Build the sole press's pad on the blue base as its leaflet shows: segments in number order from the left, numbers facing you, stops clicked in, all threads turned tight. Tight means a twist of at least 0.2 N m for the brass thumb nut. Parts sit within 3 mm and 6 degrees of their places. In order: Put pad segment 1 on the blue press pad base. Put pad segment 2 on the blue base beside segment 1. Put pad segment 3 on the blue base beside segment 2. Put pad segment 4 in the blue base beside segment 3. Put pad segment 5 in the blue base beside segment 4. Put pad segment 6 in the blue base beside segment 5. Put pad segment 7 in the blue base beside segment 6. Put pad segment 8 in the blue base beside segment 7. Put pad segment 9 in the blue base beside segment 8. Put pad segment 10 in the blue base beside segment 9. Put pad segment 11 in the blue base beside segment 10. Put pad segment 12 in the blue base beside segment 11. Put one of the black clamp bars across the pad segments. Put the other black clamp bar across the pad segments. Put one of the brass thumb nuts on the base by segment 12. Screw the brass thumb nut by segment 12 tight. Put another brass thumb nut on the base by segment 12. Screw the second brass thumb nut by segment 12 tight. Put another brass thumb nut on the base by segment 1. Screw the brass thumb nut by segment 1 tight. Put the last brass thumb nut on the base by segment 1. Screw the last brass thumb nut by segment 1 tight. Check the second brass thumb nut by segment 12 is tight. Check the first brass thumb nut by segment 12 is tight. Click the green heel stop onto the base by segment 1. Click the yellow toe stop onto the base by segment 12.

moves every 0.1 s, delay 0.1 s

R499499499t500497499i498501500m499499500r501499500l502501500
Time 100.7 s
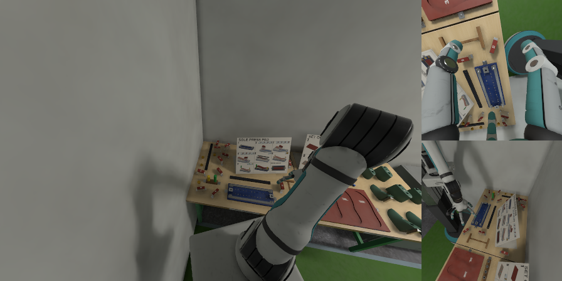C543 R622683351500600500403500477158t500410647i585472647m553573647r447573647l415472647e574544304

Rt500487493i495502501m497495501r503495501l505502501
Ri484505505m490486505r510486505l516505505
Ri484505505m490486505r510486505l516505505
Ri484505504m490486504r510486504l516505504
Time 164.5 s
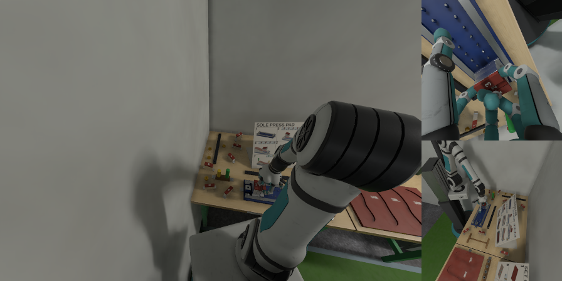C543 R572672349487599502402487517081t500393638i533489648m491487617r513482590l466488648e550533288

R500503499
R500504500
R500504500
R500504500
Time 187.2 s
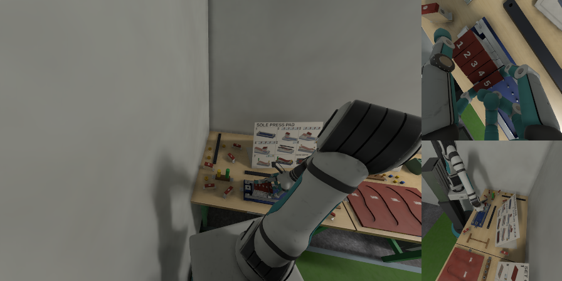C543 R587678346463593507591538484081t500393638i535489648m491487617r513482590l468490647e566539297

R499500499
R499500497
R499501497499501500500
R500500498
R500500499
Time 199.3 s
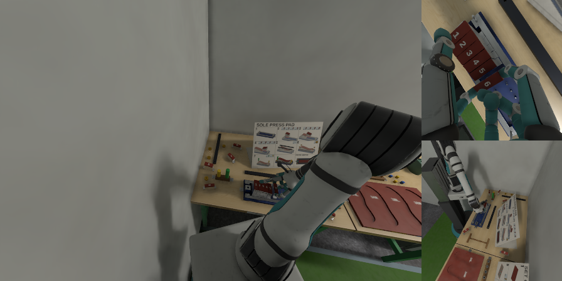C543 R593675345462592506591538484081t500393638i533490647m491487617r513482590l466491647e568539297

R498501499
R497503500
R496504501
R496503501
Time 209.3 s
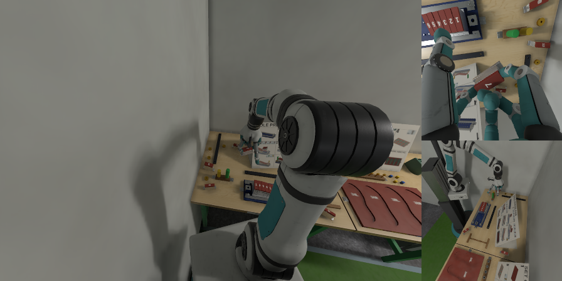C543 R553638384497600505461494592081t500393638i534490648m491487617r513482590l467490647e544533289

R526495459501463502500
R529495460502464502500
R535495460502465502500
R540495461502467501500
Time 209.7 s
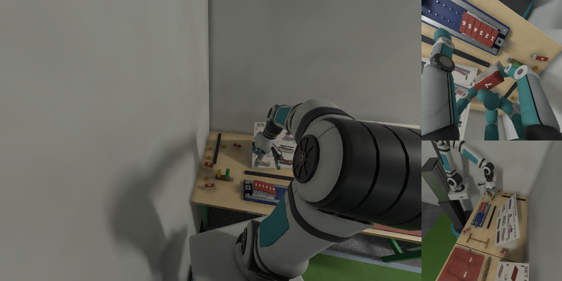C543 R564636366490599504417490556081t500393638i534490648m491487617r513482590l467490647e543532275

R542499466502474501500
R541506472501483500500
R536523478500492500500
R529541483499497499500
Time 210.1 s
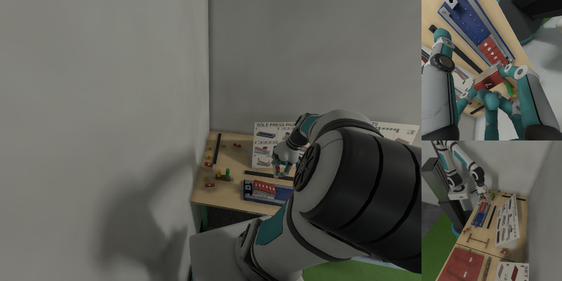C543 R582636351487599504403486519081t500393638i534490648m491487617r513482590l467490647e541532271

R520554489
R512560493
R507557496
R503549498
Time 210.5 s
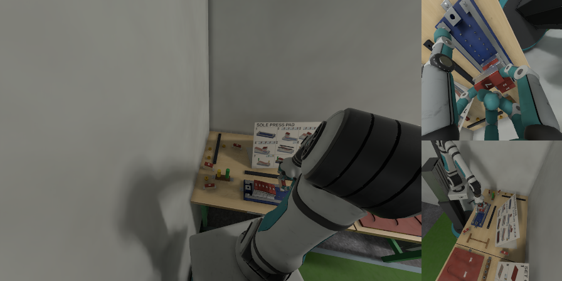C543 R591658346486599502402486517081t500393638i534490648m491487617r513482590l467490647e549532282

R501535500
R500523500
R500511500
hold
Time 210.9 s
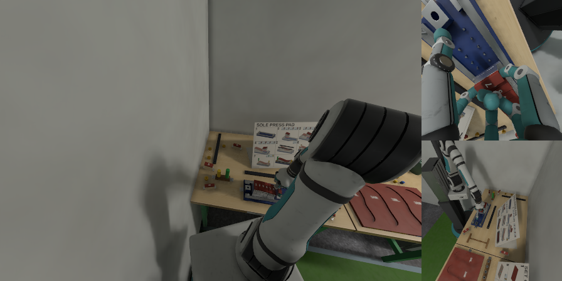C543 R592674345487599502402487517081t500393638i534490648m491487617r513482590l467490647e558535292

hold
hold
R500500499
hold
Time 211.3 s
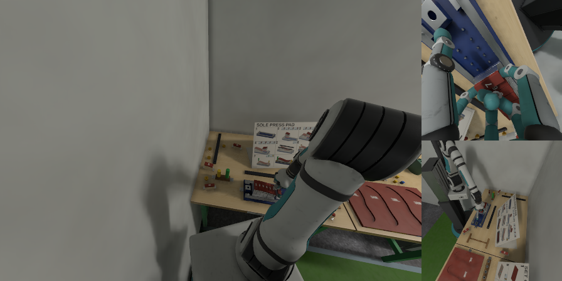C543 R592675345487599502402487517081t500393638i534490648m491487617r513482590l467490647e558535293

hold
R500499500
hold
hold
R499499500
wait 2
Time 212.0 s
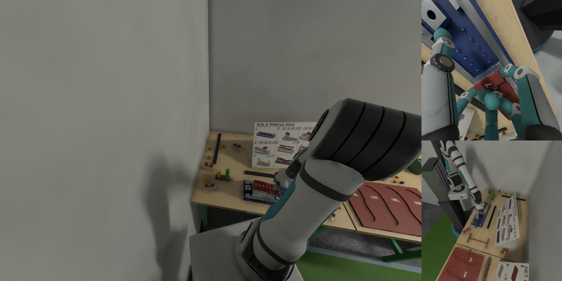C543 R592675345487599502402487517081t500393638i534490648m491487617r513482590l467490647e558536293

hold
R500500500
R498502501499500501500
R497503502
R498504502499499500500
R498504500
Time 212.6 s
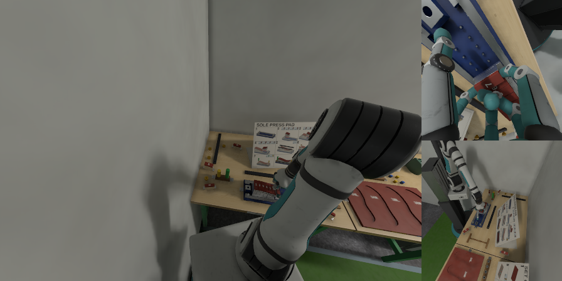C543 R591676346487599501402487517081t500393638i534490648m491487617r513482590l467490647e559536294

R499504499
R500503499
R500504500
R500505500
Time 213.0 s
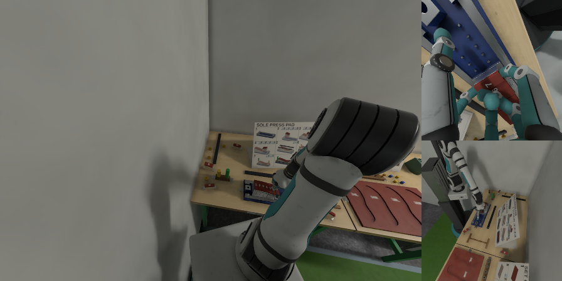C543 R591678346487599501402487516081t500393638i534490648m491487617r513482590l467490647e560537296

R500504500
hold
hold
Ri510497500l491497500
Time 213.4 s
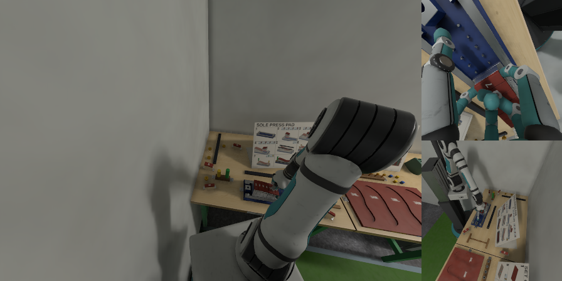C543 R591680346487599501402487516081t500393638i534490648m491487617r513482590l468490647e561537297

Ri509497500l492497499
hold
R500501499i510497499l490497500
R500500499i504498499l493498500
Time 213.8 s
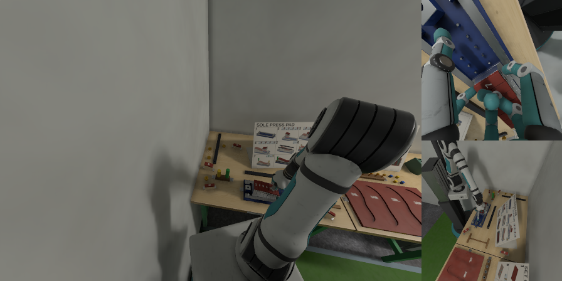C543 R591680346487599501402487516081t500393638i542488648m491487617r513482590l461487646e561537297

Ri502498499l496499501
Ri499499499
hold
hold
R499487500500499500500
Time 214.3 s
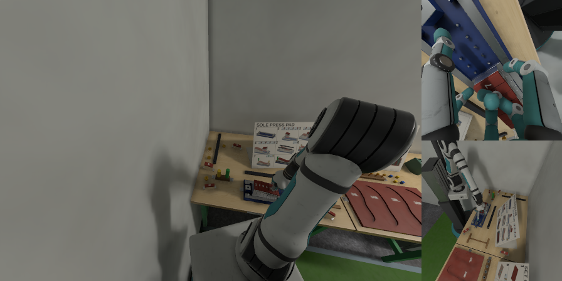C543 R591680346487599501402487516081t500393638i545486647m491487617r513482590l455486647e561537297

R496475500501497500500
R485469500501492500500
R473469502501485499500
R459476504502478498500
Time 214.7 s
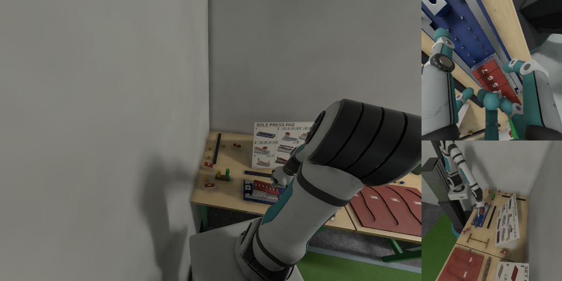C543 R586670346487599501401487507081t500393638i545486646m491487617r513482590l455486647e555534290

R448484504503473498500
R445491505503469498500
R445496505503467499500
R445499505503466499500
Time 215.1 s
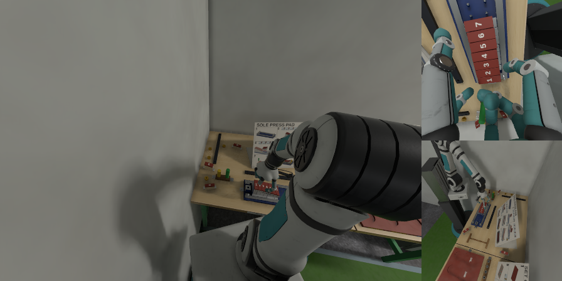C543 R564663349492600500407492465081t500393638i545486646m491487617r513482590l455486647e545532279

R446500505503465499500
R446500505502465499500
R446500505502465498500
R446500506502465498500
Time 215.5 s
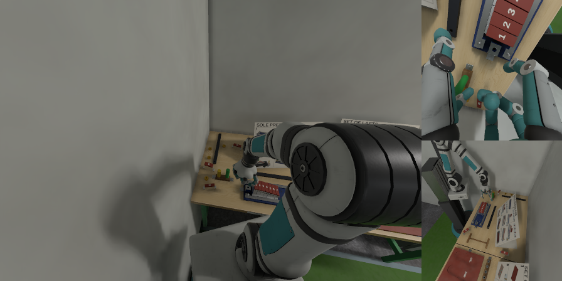C543 R540663351495600500437497422081t500393638i545486646m491487617r513482590l455486647e542532276

R445501506501466499500
R445504506501468499500
R446509505500470500500
R454516504500476500500
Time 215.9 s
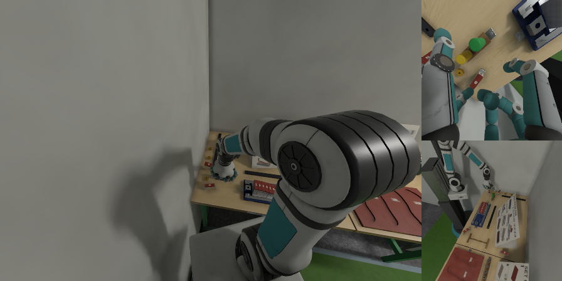C543 R516664353499600500483500401081t500393638i545486646m491487617r513482590l455486647e540532281

R465522504500482500500
R480521502500488501500
R493517501500494501500
R500509500
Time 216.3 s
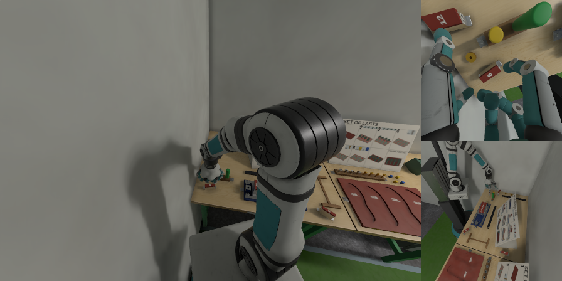C543 R503673354500600500508500400081t500393638i545486646m491487617r513482590l455486647e533534292

hold
hold
R501499499500499500500
hold
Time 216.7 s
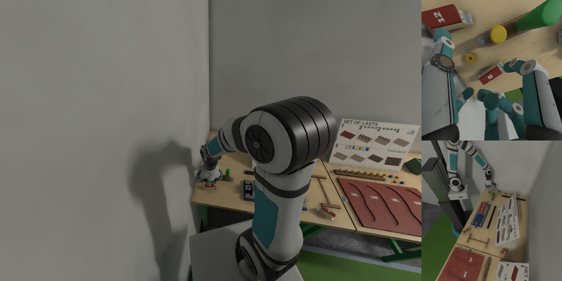C543 R503674354500600500509500400081t500393638i545486646m491487617r513482590l455486647e532535294

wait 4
R502500499
hold
hold
hold
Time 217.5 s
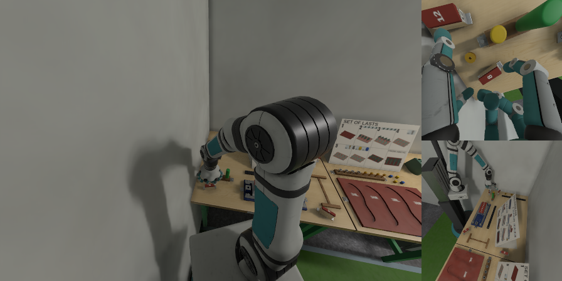C543 R503675354500600500509500400081t500393638i545486646m491487617r513482590l455486647e532535294

R501510496
R500521492
R500523494
R501518499501500501500
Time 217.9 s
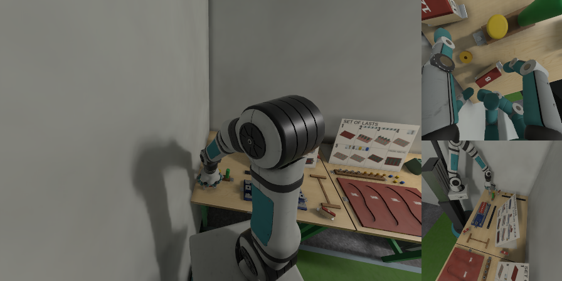C543 R503681352500600499509499400081t500393638i545486646m491487617r513482590l455486647e530536297

R501509500
R501502499
hold
hold
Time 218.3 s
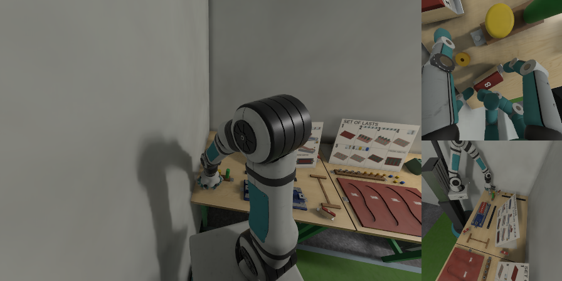C543 R503684352500600500509500400081t500393638i545486646m491487617r513482590l455486647e529537301

Ri490503500l510503500
Ri491503501
Ri491503501l510503500
Ri492502500l508502499
hold
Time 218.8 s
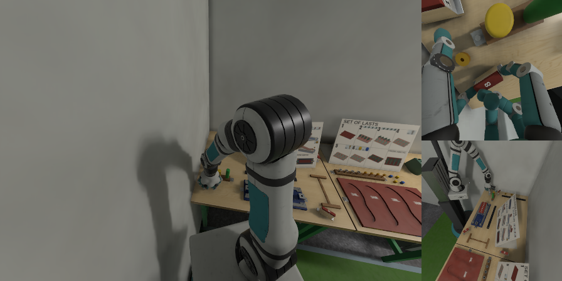C543 R503684352500600500509500400081t500393638i537488647m491487617r513482590l464488647e529537301

Ri494502499l508502499
Ri491502498l511503498
Ri488503497l512503498
Ri486503495l513503496
Ri485503495l514502495
Ri484501494l514501495
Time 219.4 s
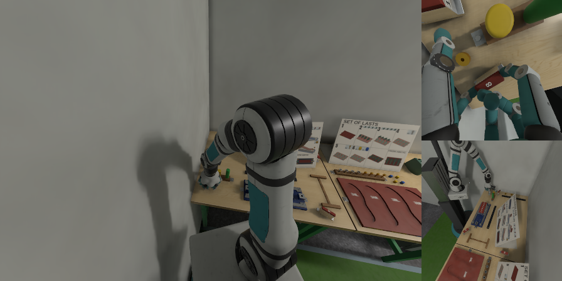C543 R503684352500600500509500400081t500393638i534490648m491487617r513482590l467491648e529537301

Ri484500494l514499495
R501498500
R502489499500502500500
R502477499500505500500
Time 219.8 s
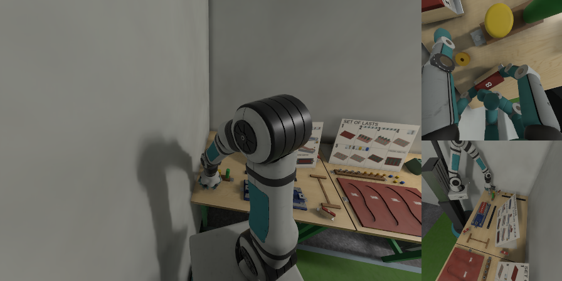C543 R503684352500600500509500400081t500393638i534490647m491487617r513482590l467490648e529537301

R504463497500511500500
R508452495500517500500
R514448492500524500500
R519451491500529500500
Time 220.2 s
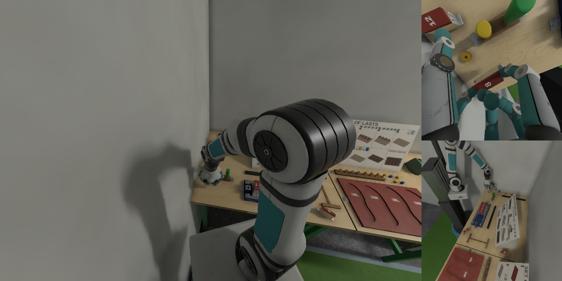C543 R505669351500600501493501400081t500393638i533490647m491487617r513482590l467489648e536533287

R526460493499533500500
R532470496499536500500
R538481498499537499500
R543489497499537499500
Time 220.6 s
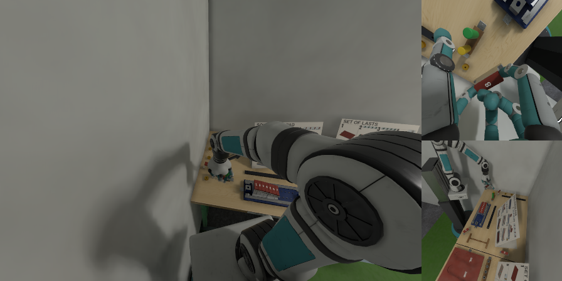C543 R515652348499600501447500415081t500393638i533490647m491487617r513482590l467489648e544532269

R549494495500535499500
R554496493500532499500
R557497493500529500500
R559497495500526499500
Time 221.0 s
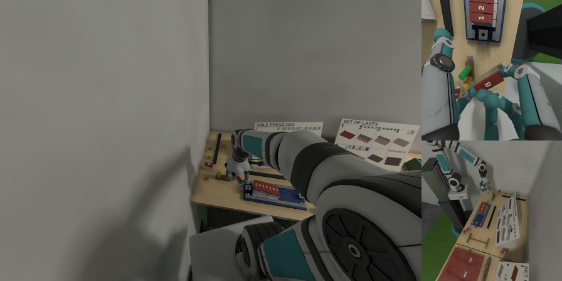C543 R536648346500600501411500454081t500393638i533490647m491487617r513482590l467489648e543533259

R560497496499525499500
R560496497499524499500
R560496499500523498500
R559497500500522498500
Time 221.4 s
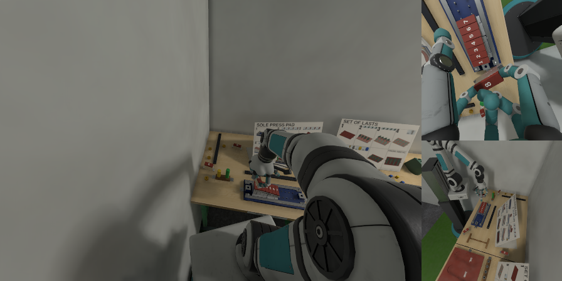C543 R561647344499600500400499491081t500393638i533490647m491487617r513482590l467489648e539533259

R555500499500517499500
R549505497500510499500
R540515497500505499500
R531526499
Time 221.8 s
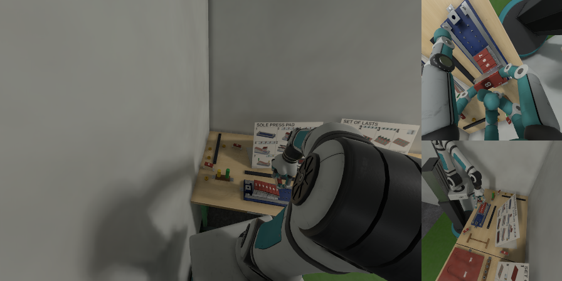C543 R584647343499600501401499516081t500393638i533490647m491487617r513482590l467489648e539532268

R523539502
R518548504
R512547504
R506541502
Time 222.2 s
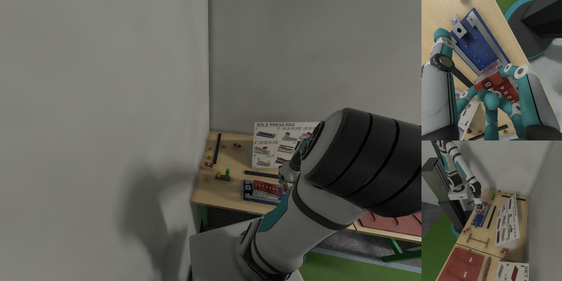C543 R595662344499600501402499518081t500393638i533490647m491487617r513482590l467489648e550533283

R502530501
R500518500
R500508499500500499500
hold
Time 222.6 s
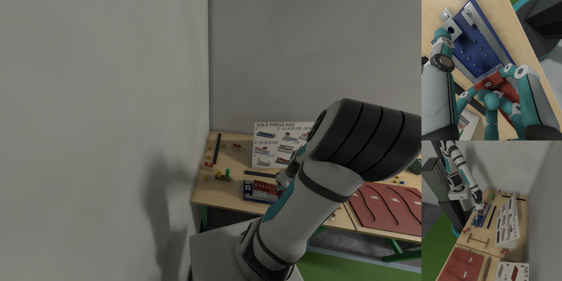C543 R596676345500600501402500518081t500393638i533490647m491487617r513482590l467489648e557535292

hold
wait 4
R499500500
hold
R499499500
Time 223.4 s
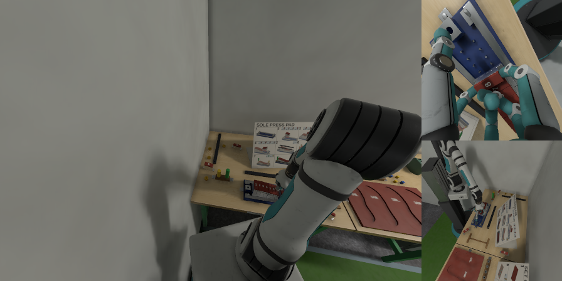C543 R596677345500600500402500518081t500393638i533490647m491487617r513482590l467489648e557535293

hold
hold
R500500499
R499501499501499500500
R498503499502498500500
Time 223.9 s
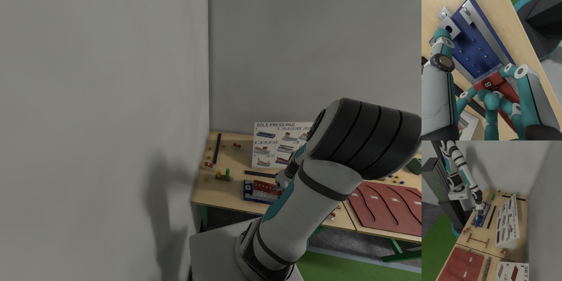C543 R596677345500600500402500518081t500393638i533490647m491487617r513482590l467489648e557535293

R498504499
R498504499501499500500
R499504500
R500504500
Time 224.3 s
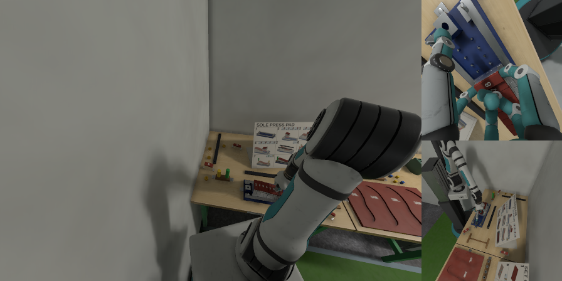C543 R595679345500600502401500516081t500393638i533490647m491487617r513482590l467489648e558536293

R500504500
R500504500
R500504499
hold
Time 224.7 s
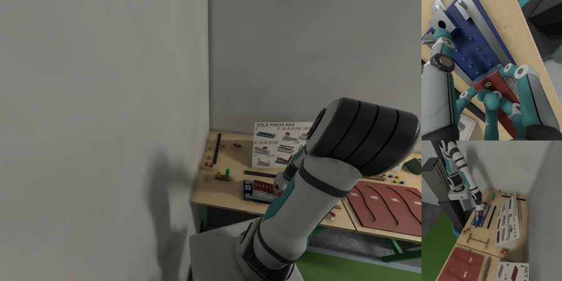C543 R595681345500600503401500515081t500393638i533490647m491487617r513482590l467489648e559536295

hold
hold
Rt500491493i509497500l490497500
Rt500483485i508497499l491497500
Rl491497499
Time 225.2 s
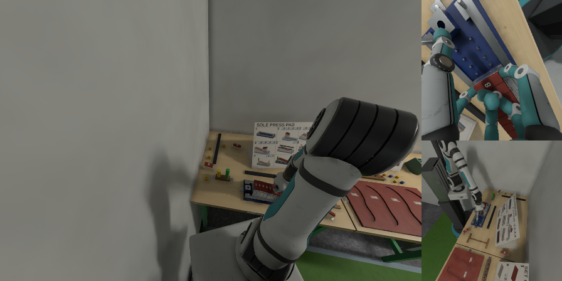C543 R595681345500600503401500515082t500391637i533490647m491487617r513482590l465488648e559536295

R500500500i510497500l490497499
Ri507498500l496499499
Rt500499499i504499501
hold
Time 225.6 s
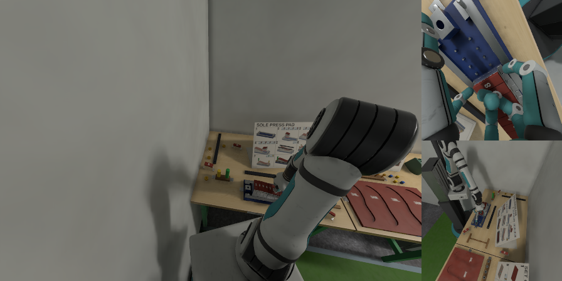C543 R595681345500600503401500516092t500376623i544486646m491487617r513482590l454485647e559536295

Rl501500500
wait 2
R499492500
R497484501500498500500
R494482502500496500500
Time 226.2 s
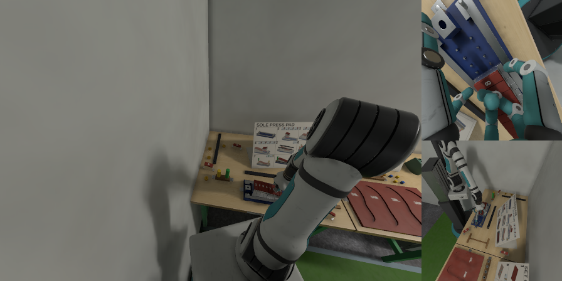C543 R595679345500600503401500515092t500375623i545486647m491487617r513482590l455485647e558536294

R492483504500494500500
R489486505500493500500
R487489507500492500500
R485491509500491500500
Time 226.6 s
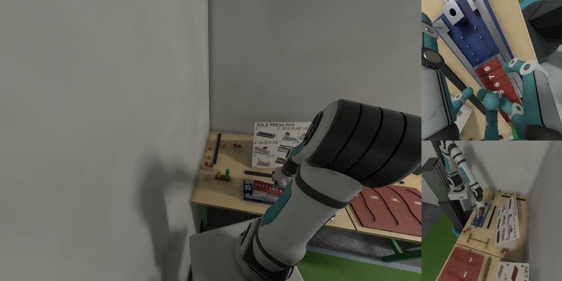C543 R591672347500600503400500506092t500375623i545486647m491487617r513482590l455485647e553534289

R481491512500490500500
R471489518499486500500
R460487525499481500500
R453487530499479501500
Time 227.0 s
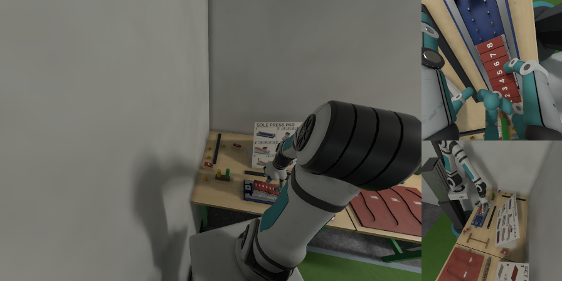C543 R580668354501600502401501486092t500375623i545486647m491487617r513482590l455485647e550533288

R450488533500478501500
R449490535500478501500
R450491537499477501500
R454495541499476501500
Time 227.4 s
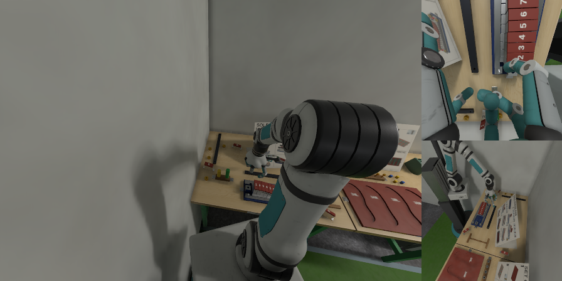C543 R558663369501600501411501454092t500375623i545486647m491487617r513482590l455485647e546534291

R458500544500475501500
R467507549500474501500
R477513554500475501500
R490517558500478501500
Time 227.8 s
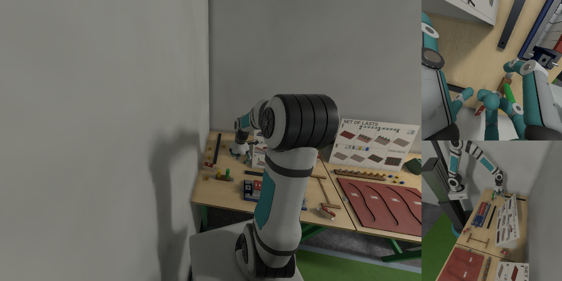C543 R541664389501600499435500424092t500375623i545486647m491487617r513482590l455485647e542538306

R501517560501481501500
R512515560501485501500
R519513558501489501500
R521511551502494501500
